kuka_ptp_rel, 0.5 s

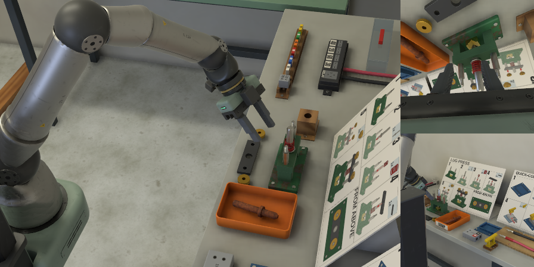R joints 71 30 30 108 -70 51 -63, 328 -488 121, -20 -58 -79, 92 -38 5, 46. Torso joints 513. Base. Camera -672 -725 1132, 66 26 -70, 29 -95 -8

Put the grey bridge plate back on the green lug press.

PTP_REL {A1 2.32, A2 5.19, A3 1.53, A4 -9.93, A5 27.21, A6 8.24, A7 11.45}
